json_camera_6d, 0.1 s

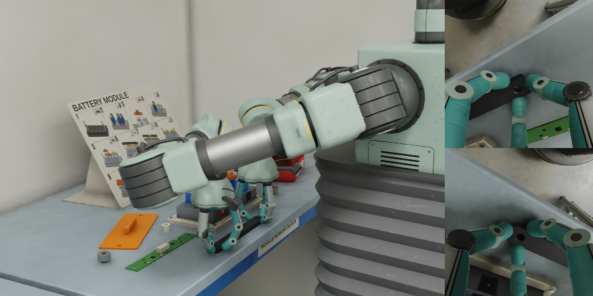R 86 161 1543, 2 97 23, -50 21 -84, 21, tips 0 -17 146, 18 9 146, -17 9 147. L -15 204 1374, 3 97 23, -50 22 -84, 22, tips 0 17 146, 18 -10 146, -17 -10 146. Base. Camera 1392, -2 -97 -23
{"right": {"position": [0.086, 0.161, 1.543], "rotation": [0.864, 0.101, -0.493, -0.503, 0.211, -0.838], "gripper": 0.021, "thumb": [0.000, -0.017, 0.146], "index": [0.018, 0.009, 0.146], "middle": [-0.017, 0.009, 0.147]}, "left": {"position": [-0.015, 0.204, 1.374], "rotation": [0.866, 0.090, -0.492, -0.500, 0.216, -0.839], "gripper": 0.022, "thumb": [0.000, 0.017, 0.146], "index": [0.018, -0.010, 0.146], "middle": [-0.017, -0.010, 0.146]}, "base": [0.000, 0.000, 0.000]}

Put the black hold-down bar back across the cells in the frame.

{"right": {"position": [0.086, 0.155, 1.541], "rotation": [0.864, 0.101, -0.492, -0.502, 0.210, -0.839], "gripper": 0.006, "thumb": [0.000, -0.008, 0.143], "index": [0.006, 0.003, 0.141], "middle": [-0.005, 0.003, 0.141]}, "left": {"position": [-0.014, 0.198, 1.373], "rotation": [0.866, 0.089, -0.493, -0.500, 0.216, -0.839], "gripper": 0.007, "thumb": [0.000, 0.009, 0.143], "index": [0.007, -0.004, 0.141], "middle": [-0.005, -0.004, 0.141]}, "base": [0.000, 0.000, 0.000]}
